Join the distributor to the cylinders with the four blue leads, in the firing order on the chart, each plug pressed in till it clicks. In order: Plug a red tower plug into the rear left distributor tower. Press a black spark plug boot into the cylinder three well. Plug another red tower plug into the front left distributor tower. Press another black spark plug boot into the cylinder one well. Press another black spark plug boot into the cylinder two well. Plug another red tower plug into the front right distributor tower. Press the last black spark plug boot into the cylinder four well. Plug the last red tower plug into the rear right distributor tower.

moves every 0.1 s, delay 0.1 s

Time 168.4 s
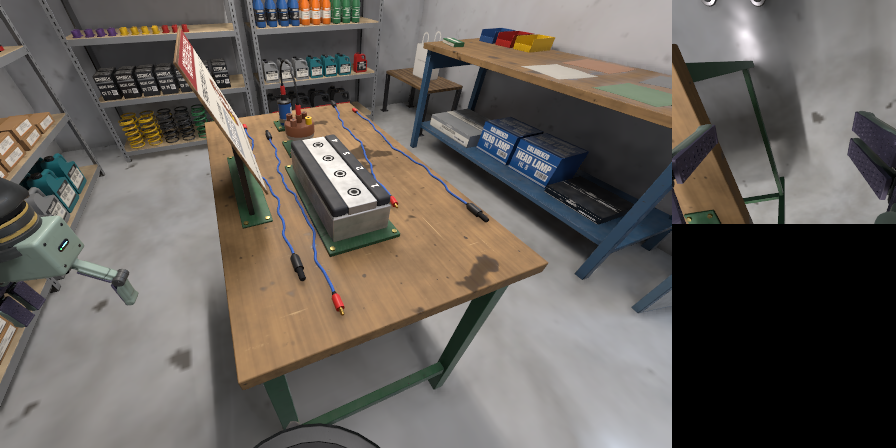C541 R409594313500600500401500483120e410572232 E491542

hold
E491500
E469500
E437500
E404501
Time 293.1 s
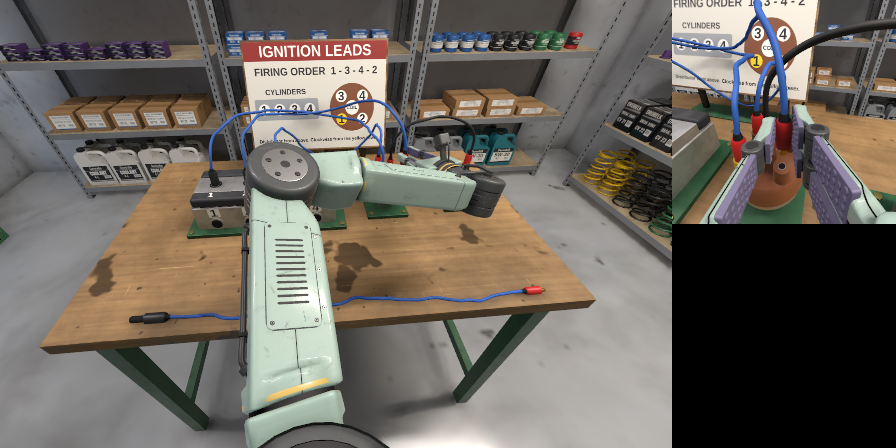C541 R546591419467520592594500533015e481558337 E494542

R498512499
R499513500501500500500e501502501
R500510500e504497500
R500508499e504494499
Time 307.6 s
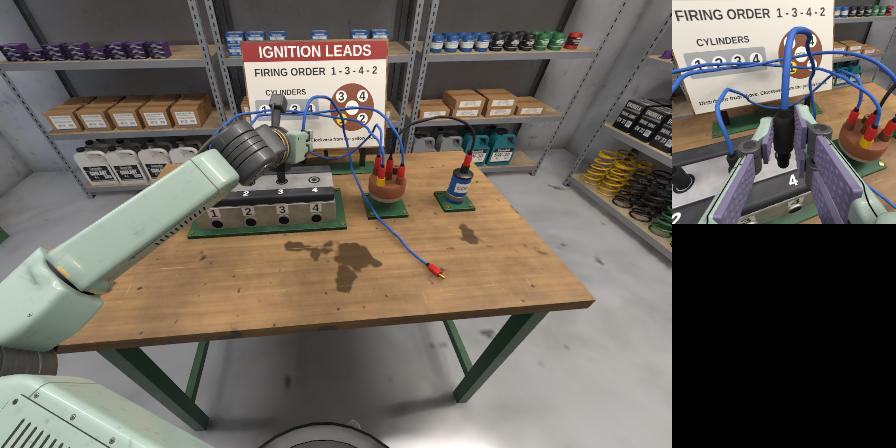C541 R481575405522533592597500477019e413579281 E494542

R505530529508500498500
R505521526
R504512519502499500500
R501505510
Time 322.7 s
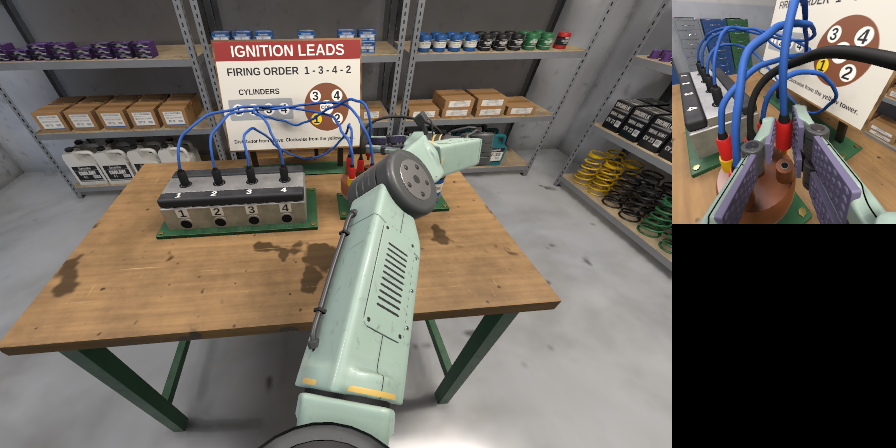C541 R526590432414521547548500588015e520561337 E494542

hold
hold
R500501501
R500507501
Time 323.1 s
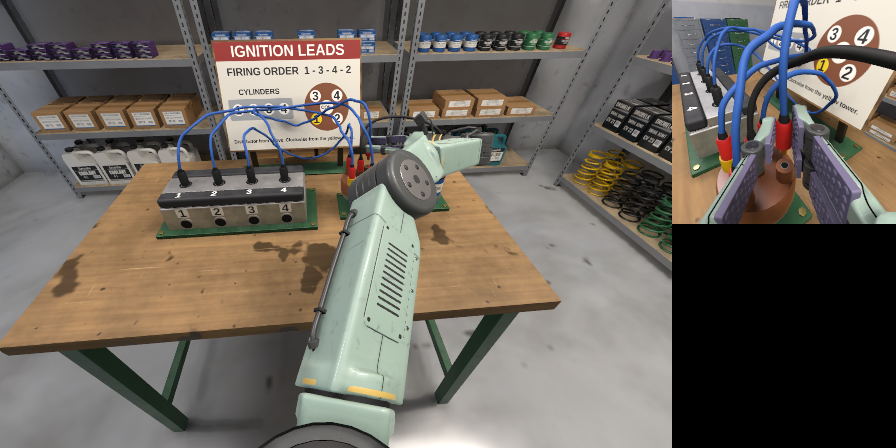C541 R526591432414521547548500588015e520561337 E494542

R500512501501500499500
R500513501
R500511501
R500509500
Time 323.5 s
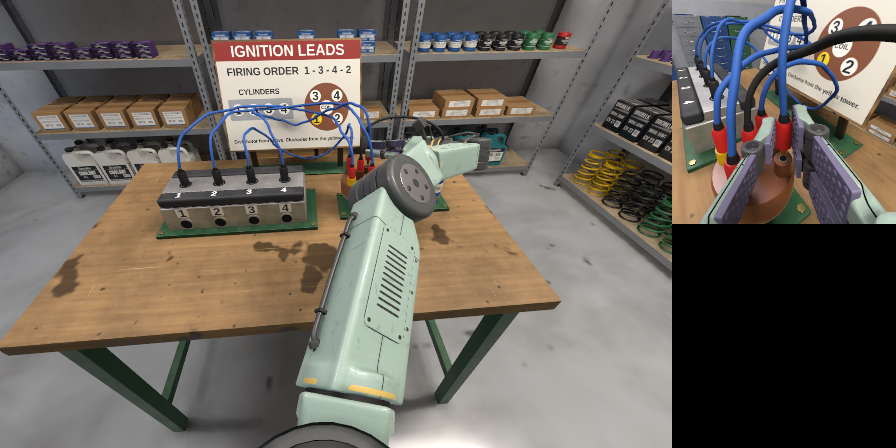C541 R526594433414521547548499588015e520563338 E494542

R500508500
hold
R500504501
hold
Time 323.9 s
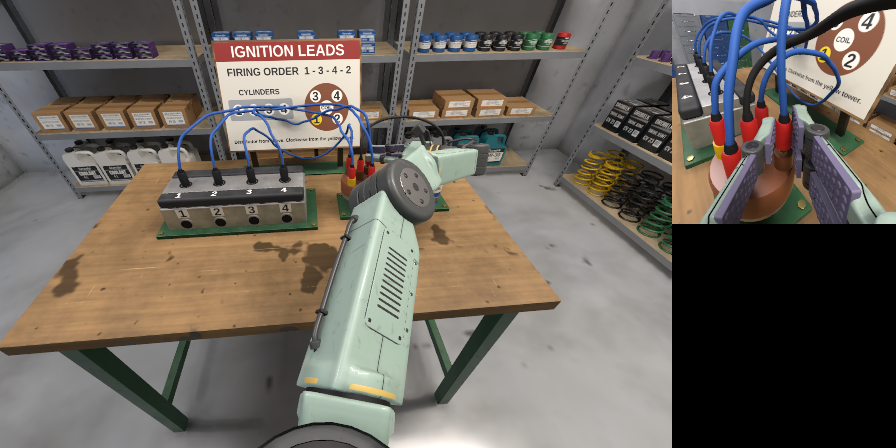C541 R526597433414521547547499588015e520565338 E494542

hold
R499507501
R499511501499500499500
R499513501499500498500
R498514502498500498500
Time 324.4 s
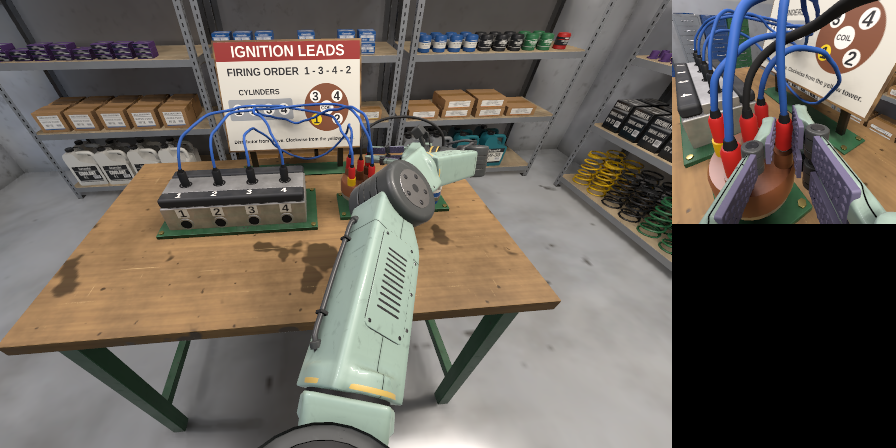C541 R526598433414521547547499588015e520565338 E494542

hold
R499510501
hold
hold
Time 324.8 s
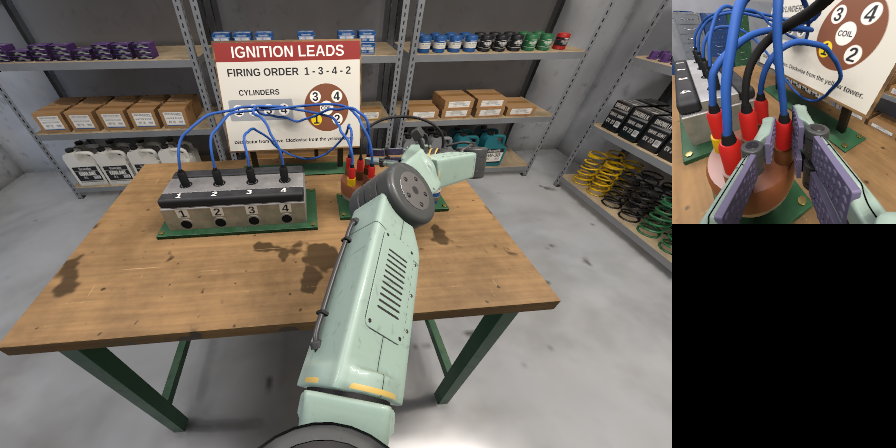C541 R526599433414521546547498588015e520566339 E494542

hold
hold
hold
hold
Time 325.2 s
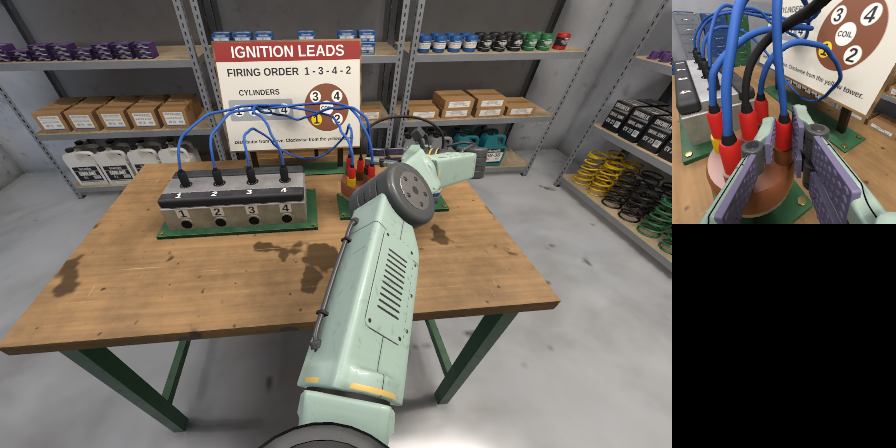C541 R526599433414521547547498588015e520566339 E494542

R499505501499500499500
R499502501499500500500
R499499501
R499498501
R499498501500501500500
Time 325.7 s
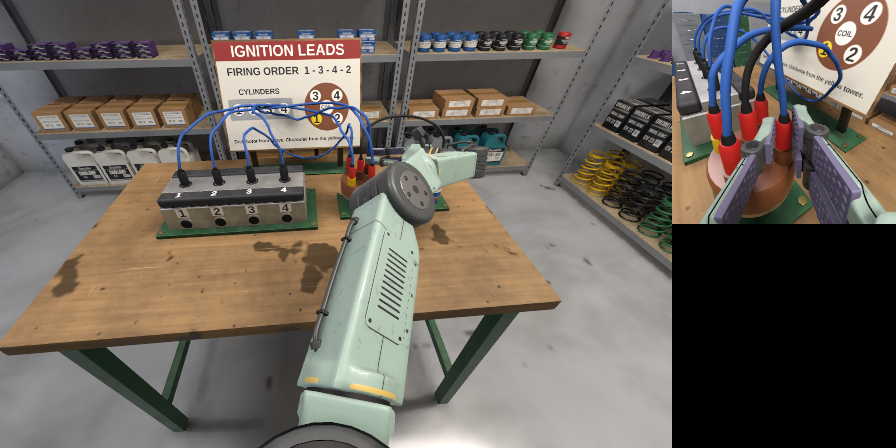C541 R526599432414521546547499588015e520566338 E494542

hold
hold
R499499501
R500500501501500500510
R500500501501500500509
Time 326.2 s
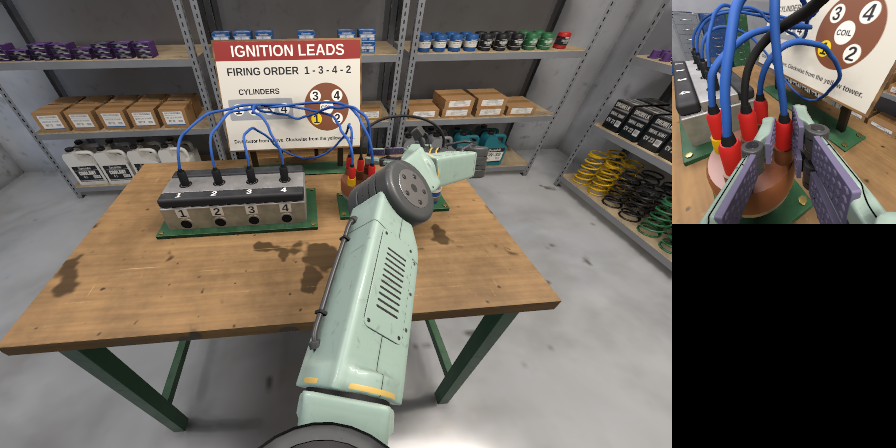C541 R526599432414522547548499588015e520565338 E494542

hold
hold
R502500499
R509498494
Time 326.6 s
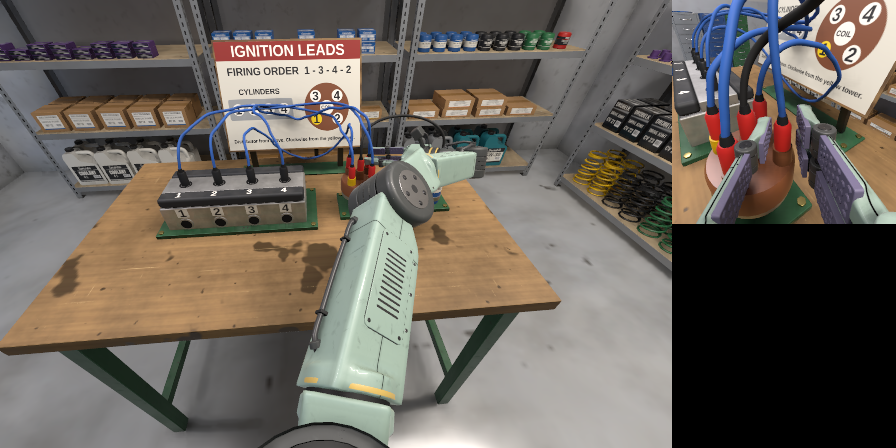C541 R526599433414521547548499588024e520566338 E494542

R519496489500500500520
R529493484
R535491481
R539490479
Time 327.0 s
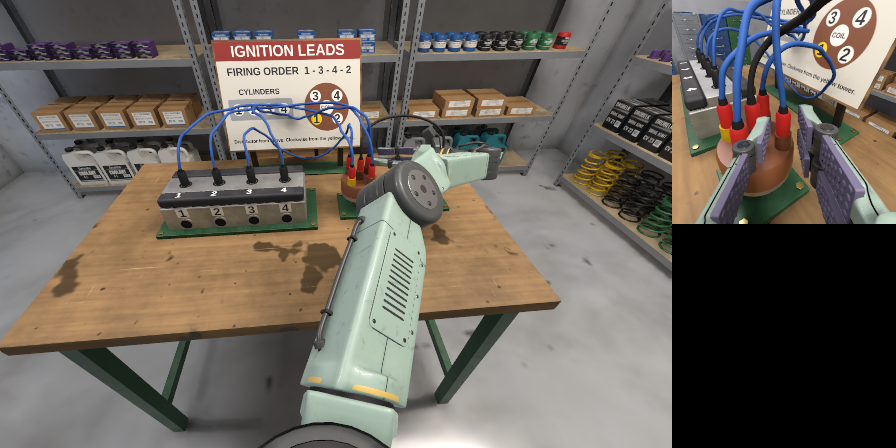C541 R534598428414521547548499588030e524565337 E494542

R540489478
R539490479
R535491481
R527494485
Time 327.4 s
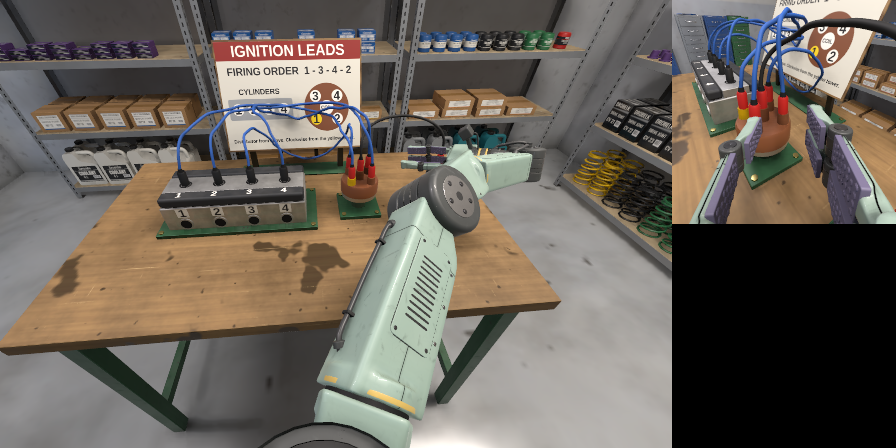C541 R551593419414521547548498588044e535565333 E494542

R519496489
R509498495
R503499498
hold
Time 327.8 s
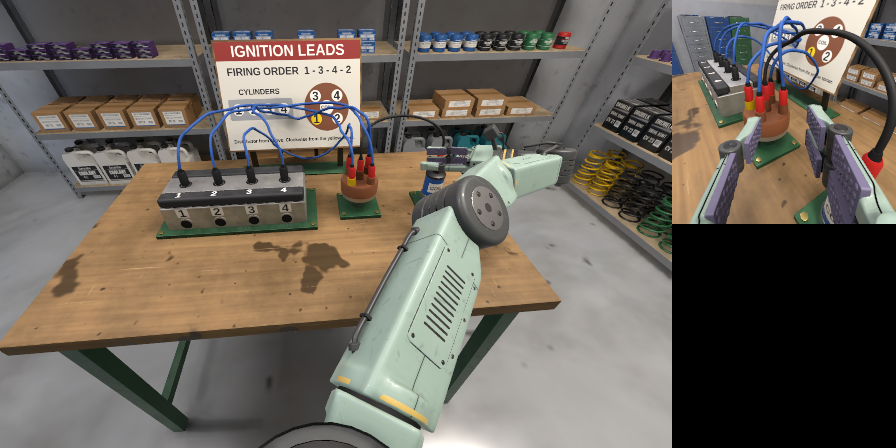C541 R560591414414521547548499588044e542566329 E494542

hold
hold
hold
hold
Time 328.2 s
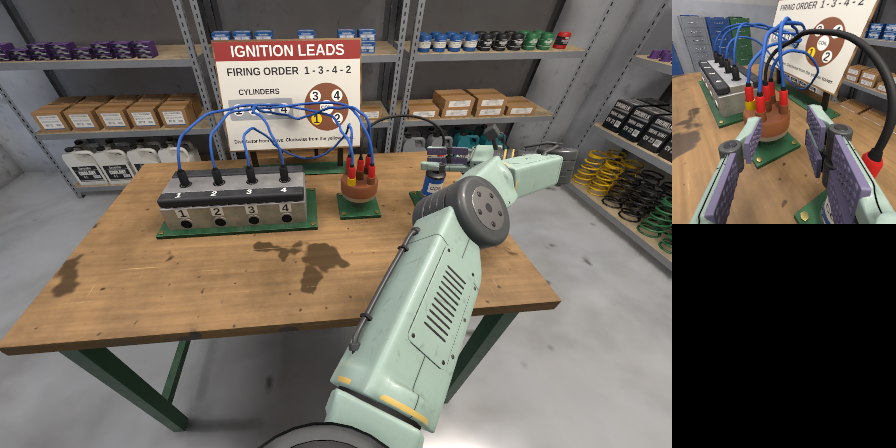C541 R560591414414521547548499588044e542566329 E494542

hold
hold
hold
